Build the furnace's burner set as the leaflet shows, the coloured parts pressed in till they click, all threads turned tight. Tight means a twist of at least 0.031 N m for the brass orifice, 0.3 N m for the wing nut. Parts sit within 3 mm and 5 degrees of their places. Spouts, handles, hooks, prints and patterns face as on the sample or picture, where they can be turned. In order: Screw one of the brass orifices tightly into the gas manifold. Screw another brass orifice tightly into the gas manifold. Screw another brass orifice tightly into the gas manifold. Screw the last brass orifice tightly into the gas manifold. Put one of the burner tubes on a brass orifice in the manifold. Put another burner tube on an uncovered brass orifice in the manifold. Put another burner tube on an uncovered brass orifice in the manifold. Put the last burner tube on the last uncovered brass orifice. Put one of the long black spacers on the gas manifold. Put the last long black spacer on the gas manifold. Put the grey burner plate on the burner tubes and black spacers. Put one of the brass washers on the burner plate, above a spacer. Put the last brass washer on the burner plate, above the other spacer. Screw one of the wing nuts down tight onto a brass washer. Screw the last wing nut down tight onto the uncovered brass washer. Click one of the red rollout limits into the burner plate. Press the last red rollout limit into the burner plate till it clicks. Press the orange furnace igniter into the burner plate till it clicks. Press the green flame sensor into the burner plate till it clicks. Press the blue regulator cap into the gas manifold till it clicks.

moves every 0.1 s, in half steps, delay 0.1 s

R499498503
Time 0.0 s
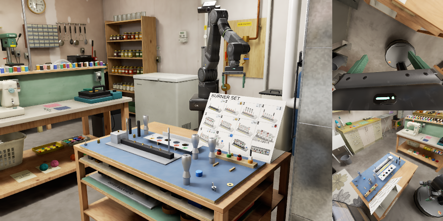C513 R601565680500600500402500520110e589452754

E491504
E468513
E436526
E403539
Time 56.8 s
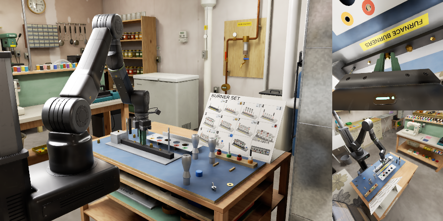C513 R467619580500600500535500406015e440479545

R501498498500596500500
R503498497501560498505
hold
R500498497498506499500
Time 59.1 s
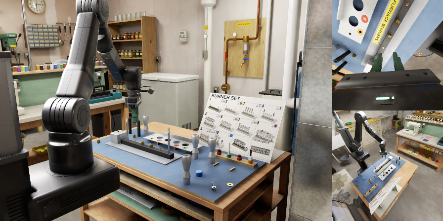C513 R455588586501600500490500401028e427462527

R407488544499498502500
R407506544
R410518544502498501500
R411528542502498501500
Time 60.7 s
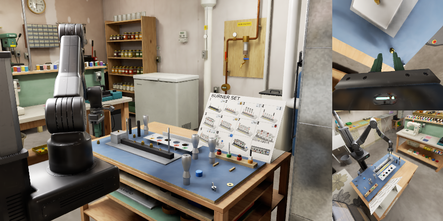C513 R404618611500600500493500400028e400487553

hold
R503494481500498500500
R504490464500494500500
R505484449500492500500
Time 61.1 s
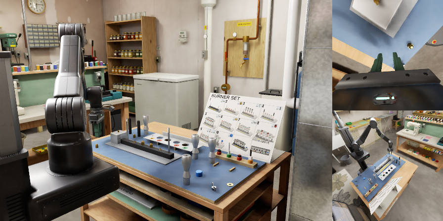C513 R404617609500600500494500400028e400485551

R504480440500492500500
R504488446500494500500
R504500461500494500500
R501512480
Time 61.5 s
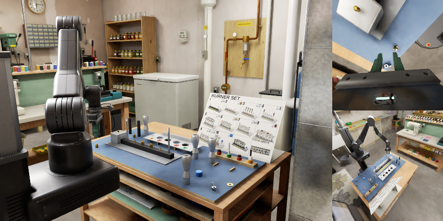C513 R405615597500600500500500400028e400479546

R501520493
R500514497
hold
hold
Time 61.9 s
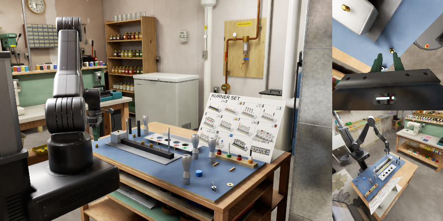C513 R405618596500600500501500400028e400481547

R501498498
R503498497
R502492491500496500500
R502488483500490500500
R501488480500488500500
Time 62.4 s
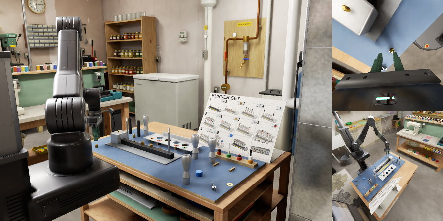C513 R405617595500600500502500400028e400480547

R502492483500490500500
R502502489500494500500
R502512494
R501512498
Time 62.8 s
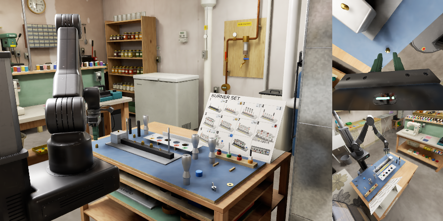C513 R406616592500600500509500400028e400478545

hold
hold
hold
R500500497500506500500
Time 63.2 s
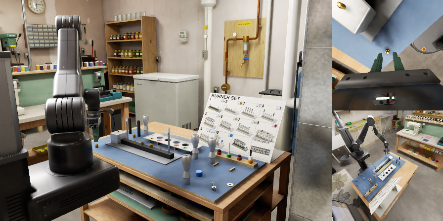C513 R406618592500600500509500400028e400479546

R500502497500516500500
R500506497500526500500
R501508498502532501500
R501508498503536500500
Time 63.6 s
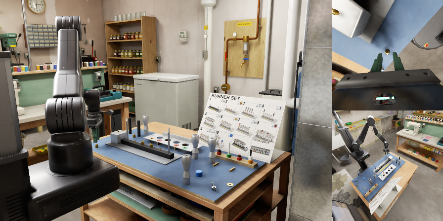C513 R406619592500600500492500400028e400480547

R500508497500536500500
R498508499500534500500
R500508500500532500500
R500510497500522500500
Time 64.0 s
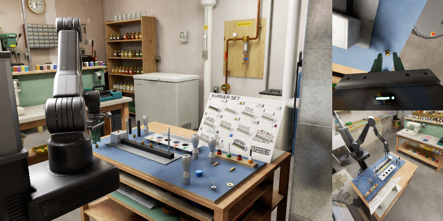C513 R405622592500600500466500406028e399482548

R500514497500514500500
R501522498
R501526498
R501518498
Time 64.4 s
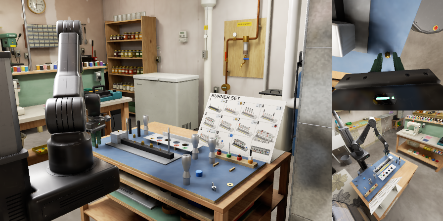C513 R405625592500600500460500408028e399484550

R500506497
hold
hold
R501498498500500500482
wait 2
